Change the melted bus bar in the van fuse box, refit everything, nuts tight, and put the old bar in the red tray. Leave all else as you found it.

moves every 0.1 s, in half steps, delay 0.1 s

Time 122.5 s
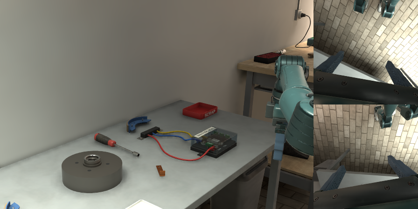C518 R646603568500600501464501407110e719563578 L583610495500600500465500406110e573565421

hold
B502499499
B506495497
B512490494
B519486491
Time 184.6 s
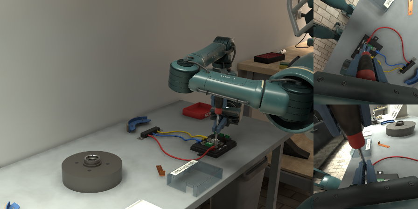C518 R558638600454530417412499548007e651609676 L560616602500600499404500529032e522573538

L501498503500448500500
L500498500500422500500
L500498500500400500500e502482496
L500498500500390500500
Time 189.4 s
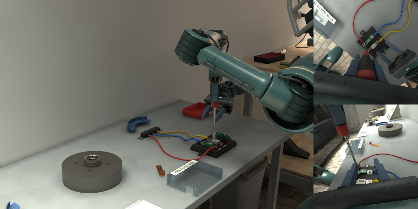C518 R554633620454530416412499548042e653607677 L555611604505600498521501598032e527552535

L483500508508606492500e490528502
L483502508510606493500
L484502506510606493500
L483500508510608491500
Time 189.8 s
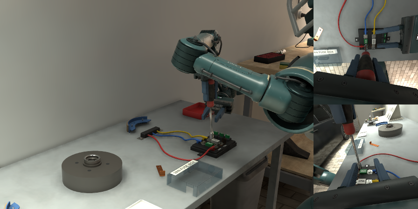C518 R554634620454530416412499548042e653607677 L552611606509600498585494552032e525558535

L483500508513608490500
L483500508515606491500
L483502508515606491500
L483502508515606491500
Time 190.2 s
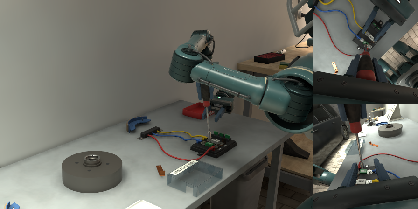C518 R554633620454530416412499548042e653607677 L548611608514599498595486473032e523565536

L485502509517606492500e499518508
L485500509519606491500e499514506
L485500509519604491500
L483502510520604489500
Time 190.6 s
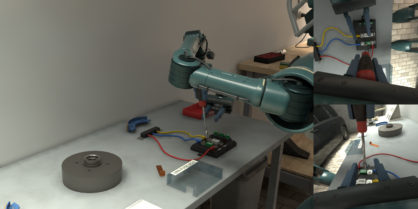C518 R554633620454530417412499548042e653607677 L544612609519598497546489412032e523570538

L483502510522606490500
L485502509524604491500
L486502507522596490500
L491502505514562493500
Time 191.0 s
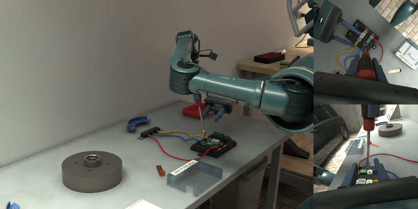C518 R554633620454530416412499548042e653607677 L541612611524597496470504405032e523575540

hold
hold
hold
L500502500
